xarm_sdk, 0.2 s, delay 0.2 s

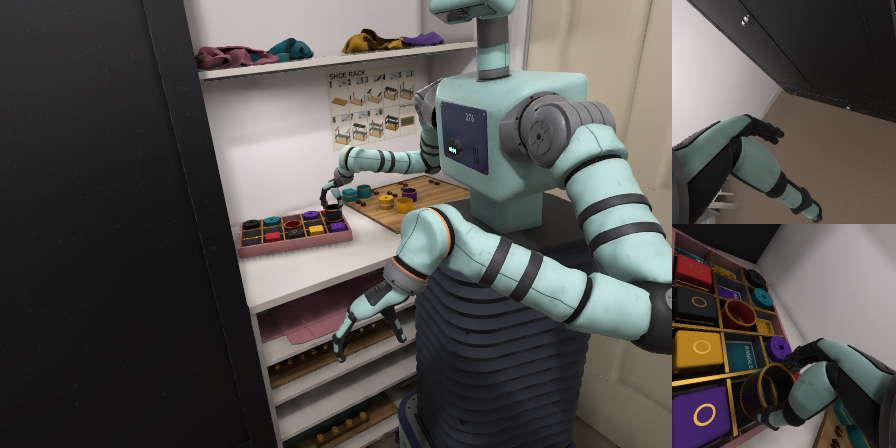R 300 -476 90, 0 -1 -100, 56 -83 0, 53, tips 12 6 104, 18 71 105, 3 72 105. L 417 310 162, 0 0 -100, -100 0 0, 81, tips 13 10 103, 18 -89 104, 3 -90 105. Base. Camera 554 799 590, -18 -90 -40, -97 24 -9
right.set_servo_cartesian([300.4, -476.0, 89.8, 179.8, 0.5, 33.8])
right.set_gripper_position(558)
right.move_thumb(12.4, 6.1, 104.4)
right.move_index(18.1, 71.5, 105.2)
right.move_middle(3.1, 71.8, 105.1)
left.set_servo_cartesian([417.2, 309.7, 162.5, 179.9, 0.0, -90.0])
left.set_gripper_position(850)
left.move_thumb(12.7, 10.3, 103.3)
left.move_index(17.8, -89.0, 104.3)
left.move_middle(3.5, -89.5, 105.2)
base.move(0.0, 0.0, 0.0)

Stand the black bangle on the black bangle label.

right.set_servo_cartesian([300.5, -475.5, 56.7, 179.7, 0.5, 33.8])
right.set_gripper_position(404)
right.move_thumb(13.8, 21.9, 103.6)
right.move_index(17.6, 60.9, 104.5)
right.move_middle(3.3, 65.2, 104.4)
left.set_servo_cartesian([417.1, 309.6, 162.7, 180.0, -0.1, -90.0])
base.move(0.0, -0.2, 0.0)
